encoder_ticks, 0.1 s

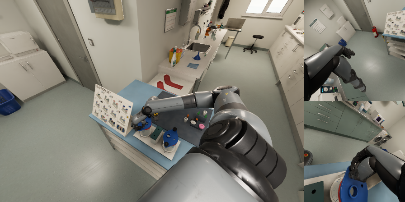R joints 28 71 -56 108 89 -37 -40, 484 -230 167, -1 -1 -100, 37 93 -2, 22, tips 16 26 124, 25 65 125, 6 64 125, -13 41 66. L joints -24 71 65 127 90 -97 16, 371 482 601, 0 0 -100, -100 0 0, 96, tips 17 13 122, 29 -106 123, 6 -107 125, -18 -107 121. Torso joints 928. Base. Head -38 45. Camera 114 -49 825, 56 -44 -71, -62 -79 0
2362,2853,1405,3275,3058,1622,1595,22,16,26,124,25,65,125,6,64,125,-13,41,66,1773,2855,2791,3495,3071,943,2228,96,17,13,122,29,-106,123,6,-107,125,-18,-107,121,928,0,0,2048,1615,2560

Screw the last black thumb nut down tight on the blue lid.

2244,2845,1461,3333,2749,1686,1975,5,17,40,121,24,56,122,6,59,122,-13,41,63,1773,2855,2791,3497,3070,944,2229,96,17,13,122,29,-106,123,6,-107,125,-18,-107,121,928,0,0,2048,1616,2560
